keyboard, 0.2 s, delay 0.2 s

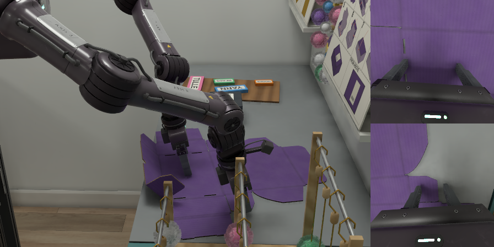R 131 742 1062, 24 96 12, 13 9 -99, 50. L -15 750 1274, 21 98 2, 8 0 -100, 110. Base. Camera 767, -1 44 90, 100 2 0

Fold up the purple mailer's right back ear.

R> f6 w6
